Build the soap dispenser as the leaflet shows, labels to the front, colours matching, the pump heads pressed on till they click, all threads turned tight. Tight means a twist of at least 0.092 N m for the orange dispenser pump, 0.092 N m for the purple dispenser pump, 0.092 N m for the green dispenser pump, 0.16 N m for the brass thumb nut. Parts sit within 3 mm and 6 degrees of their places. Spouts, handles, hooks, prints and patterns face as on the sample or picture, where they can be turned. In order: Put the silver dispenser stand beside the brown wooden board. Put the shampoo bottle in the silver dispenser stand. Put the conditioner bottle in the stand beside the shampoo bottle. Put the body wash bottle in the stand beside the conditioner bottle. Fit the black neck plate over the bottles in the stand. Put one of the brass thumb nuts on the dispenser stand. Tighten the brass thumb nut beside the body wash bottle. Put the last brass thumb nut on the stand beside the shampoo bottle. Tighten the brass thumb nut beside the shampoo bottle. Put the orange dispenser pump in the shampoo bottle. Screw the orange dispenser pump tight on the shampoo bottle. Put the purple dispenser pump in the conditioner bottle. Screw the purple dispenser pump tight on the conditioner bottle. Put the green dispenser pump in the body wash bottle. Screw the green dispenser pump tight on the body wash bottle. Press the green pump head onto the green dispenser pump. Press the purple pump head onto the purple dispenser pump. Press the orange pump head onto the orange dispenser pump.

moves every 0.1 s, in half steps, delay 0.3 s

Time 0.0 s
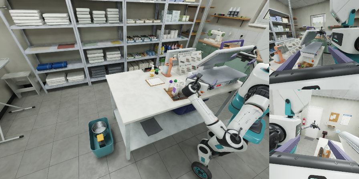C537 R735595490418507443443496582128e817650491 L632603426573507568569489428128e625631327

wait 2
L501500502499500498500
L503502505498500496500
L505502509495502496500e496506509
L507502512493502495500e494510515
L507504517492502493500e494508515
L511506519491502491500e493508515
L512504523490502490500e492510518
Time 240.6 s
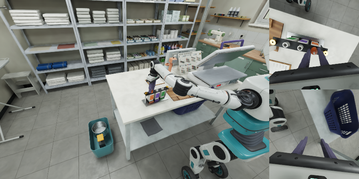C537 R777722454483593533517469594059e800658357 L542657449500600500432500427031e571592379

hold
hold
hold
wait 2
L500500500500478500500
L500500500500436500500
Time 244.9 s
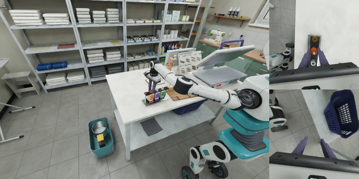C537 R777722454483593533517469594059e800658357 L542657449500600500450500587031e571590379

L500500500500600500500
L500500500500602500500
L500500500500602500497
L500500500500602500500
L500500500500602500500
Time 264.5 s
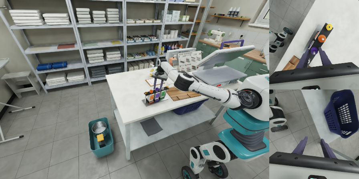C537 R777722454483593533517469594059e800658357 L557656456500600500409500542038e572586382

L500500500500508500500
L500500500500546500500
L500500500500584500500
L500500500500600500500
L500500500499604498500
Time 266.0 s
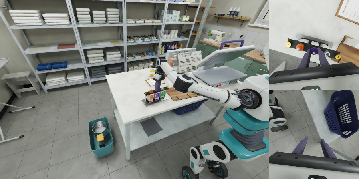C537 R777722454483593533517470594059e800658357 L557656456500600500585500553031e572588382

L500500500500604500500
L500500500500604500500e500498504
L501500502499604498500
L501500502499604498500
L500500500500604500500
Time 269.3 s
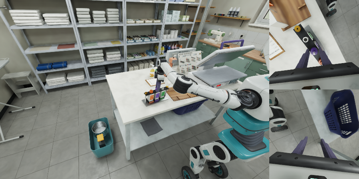C537 R777722454483593533517469594059e800658357 L557657456500600500519500402042e572589382

L500500500500396500500e502490499
L498500501500396500500
L500500500500396500500
L500500500500396500500
L500500500501396502500
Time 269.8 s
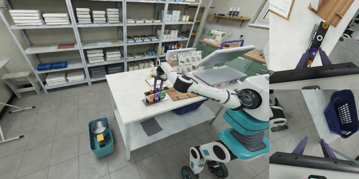C537 R777722454483593533517469594059e800658357 L556657456500600500593500463042e572588382

L500500500501396502500
L500500500500396500500e502492499
L500500500500394500500
L501500502500394500500
L500500500500396500500
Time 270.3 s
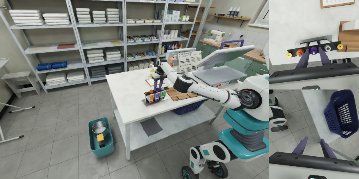C537 R777722454483593533517469594059e800658357 L557657456500600500581500559042e572588382

L500500500500396500500
L500500500500396500500
L500500500500396500500e501494502
L500500500500396500500
L500498500500396500500
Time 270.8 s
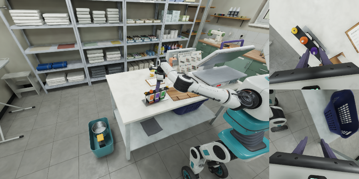C537 R777722454483593533517469594059e800658357 L557657456500600500483500599042e572588382

L500500500500396500500e502492499
L500500500500404500500
L500500500500440500500
hold
hold
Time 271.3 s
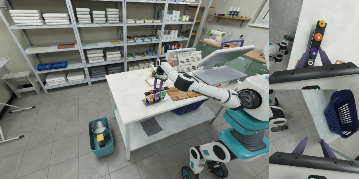C537 R777722454483593533517469594059e800658357 L557657456500600500413500550042e572586382

L500500500500500500488
hold
hold
hold
L500500500500508500497
L500500500500544500500
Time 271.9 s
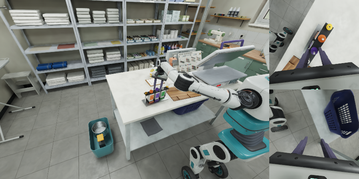C537 R777722454483593533517469594059e800658357 L557657456500600500409500542031e572586382

L500500500500584500500
L500500500500602500496
L500500500500604500508
L500500500500604500500e501498502
L500500500500604500500
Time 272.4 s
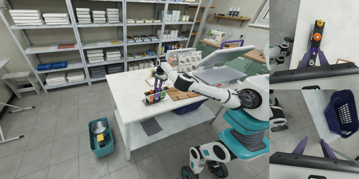C537 R777722454483593533517469594059e800658357 L557657456500600500444500583031e572587382

L500500500500604500500
L500500500500604500500
L500500500500604500500
L500500500500606500500e500500500
L500500500502606499500
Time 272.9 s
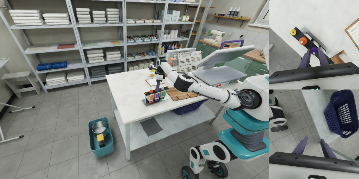C537 R777722454483593533517469594059e800658357 L557657456500600500548500588031e572588382

L501500502502604499500
L500502500500604500500
L500500500500604500500
L500500500500604500500e500498500
L500500500500604500500
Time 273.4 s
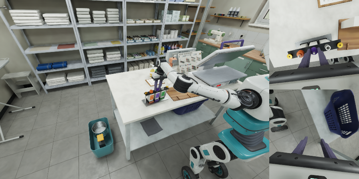C537 R777722454483593533517469594059e800658357 L557657456500600500599500516031e572589382

L501500502500604500500
L500500500500604500500
L500500500501604497500
L500500500501604497500e500498500
L502500499500604500500
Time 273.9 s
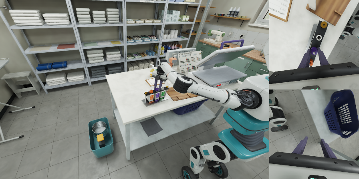C537 R777722454483593533517470594059e800658357 L556657456499600500567500425031e572590382

L503500501500606500500
L500500500500604500500
L500500500500604500500
L500500500500604500500
L500500500500598500500e501494502
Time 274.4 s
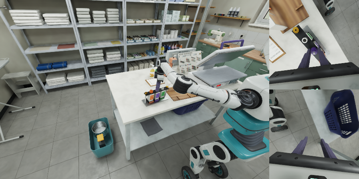C537 R777722454483593533517469594059e800658357 L557657456500600500463500407031e571590382

L500500500500560500500
L500500500500520500500
hold
hold
L500500500500500500512
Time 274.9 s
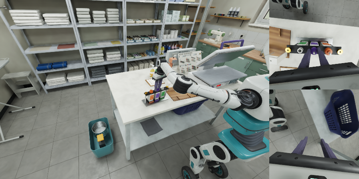C537 R777722454483593533517469594059e800658357 L556657456500600500419500442031e571590382

hold
hold
hold
L500500500500492500500
L500500500500454500500
L500500500500416500500
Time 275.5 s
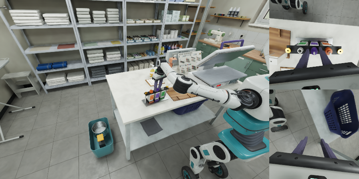C537 R777722454483593533517469594059e800658357 L556657456500600500419500442043e571590382

L500500500500400500500
L500500500500396500500
L500500500500394500500
L500500500500396500500e501494502
L502500499500396500500
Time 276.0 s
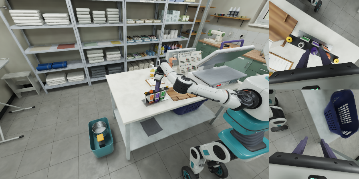C537 R777722454483593533517469594059e800658357 L556657456500600500469500405043e571590382

L500500500500396500500
L500500500500396500500
L500500500500396500500e501494497
L500500500501396502500
L501498502501396502500
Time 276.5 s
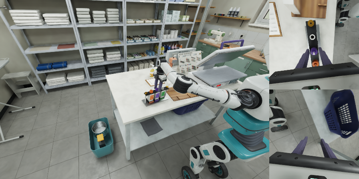C537 R777722454483593533517469594059e800658357 L557657456500600500571500430043e572590382

L500500500500396500500
L500500500500396500500
L500500500500396500500e502492499
L500500500500396500500
L500500500500394500500
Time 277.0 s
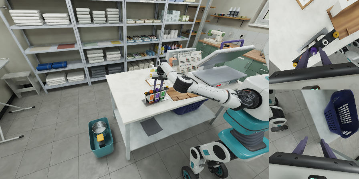C537 R777722454483593533517469594059e800658357 L557657456500600500597500523043e572589382

L500500500500394500500
L500500500500396500500
L500500500500396500500e502492499
L500500500500396500500
L500500500500396500500
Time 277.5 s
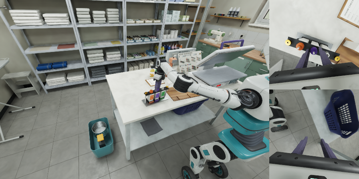C537 R777722454483593533517469594059e800658357 L557657456500600500542500591043e572588382

L500500500500396500500
L500500500500396500500
L500500500500396500500e502490504
L500500500500404500500
L500498500498440501500
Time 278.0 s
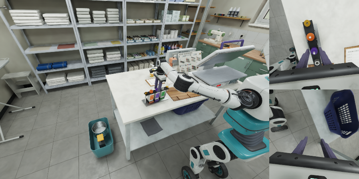C537 R777722454483593533517469594059e800658357 L557657456500600500438500578043e572587382

hold
L500502500500498500500
L500502500500500500487
hold
hold
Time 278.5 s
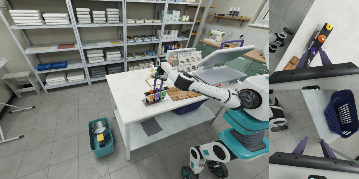C537 R777722454483593533517469594059e800658357 L557657456500600500409500542043e572586382

hold
hold
hold
L500500500500500500497
hold
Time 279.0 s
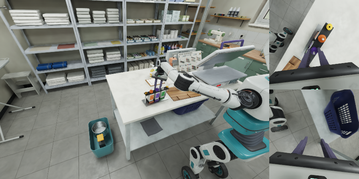C537 R777722454483593533517469594059e800658357 L557657456500600500409500542031e572586383

L500500500500508500500
L500500500500546500500
L500500500500586500500
L500500500500602500500
L500500500500606500500
L500500500500606500500
L500500500500606500500e500498500
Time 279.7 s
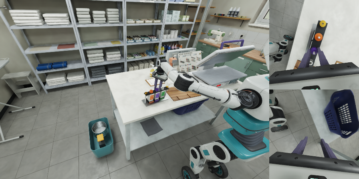C537 R777722454483593533517469594059e800658357 L557657456500600500436500577031e572587382

L500500500500608500500
L500500500500608500500
L500500500500606500500
L501500502500608500500
L501500502499610498500
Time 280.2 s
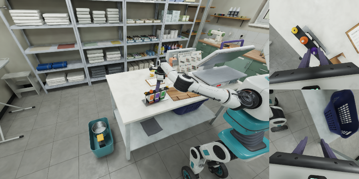C537 R777722454483593533517469594059e800658357 L557657456500600500532500595031e572588382

L500500500499608498500e501498502
L500500500502608499500
L503500501502608499500
L502500499500608500508
L500500500500608500507
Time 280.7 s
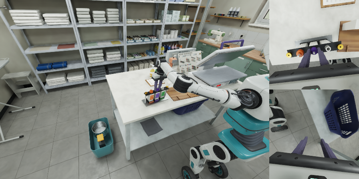C537 R777722454483593533517469594059e800658357 L556657456500600500598500522031e572588382

L500500500499608498500e501498502
L500500500500608500500
L500500500500610500500
L499500498500610500500
L500502500500608500500
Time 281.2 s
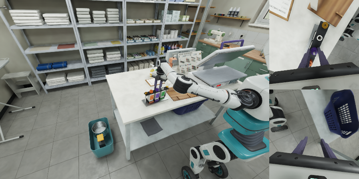C537 R777722454483593533517469594059e800658357 L557657456500600500562500421031e572589382

L501502502500608500500e501498502
L500500500500608500500
L500500500500600500500
L500500500500562500500
L500500500500524500500
